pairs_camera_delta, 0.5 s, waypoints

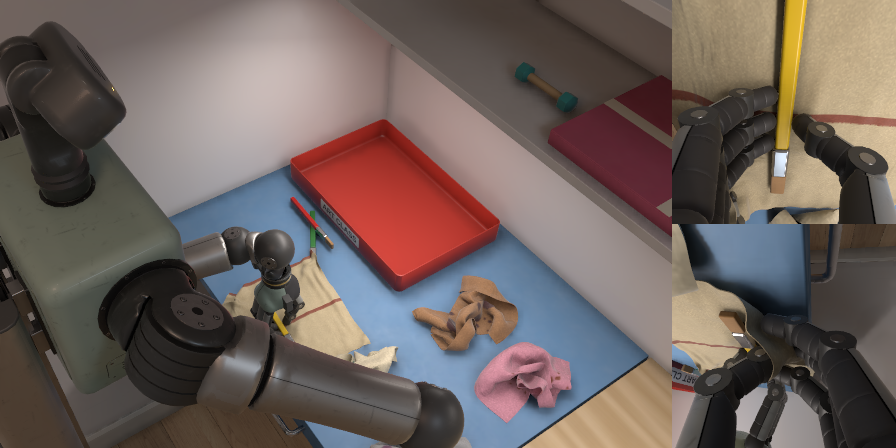R -121 274 1553, -13 14 98, -86 47 -18, 0, tips 0 -4 142, 23 -8 143, 0 9 150, -23 -7 143. L -119 208 1634, -1 69 73, 87 -36 35, 12, tips 0 16 145, 23 -14 147, 0 -14 147, -23 -15 147. Base. Camera 1349, 1 -69 -73

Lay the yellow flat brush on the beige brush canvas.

R: position x=+0 y=+0 z=+0 thumb thumb_x=+0 thumb_y=+10 thumb_z=-5 index index_x=+0 index_y=+0 index_z=+0 middle middle_x=+0 middle_y=-18 middle_z=-8 ring ring_x=+0 ring_y=+0 ring_z=+0 | L: position x=+0 y=+0 z=+0 grip=+15 thumb thumb_x=+0 thumb_y=+8 thumb_z=+0 index index_x=+0 index_y=-8 index_z=+0 middle middle_x=+0 middle_y=-8 middle_z=+0 ring ring_x=+0 ring_y=-7 ring_z=+0 | base forward=+0 left=+0 turn_left=+0.0
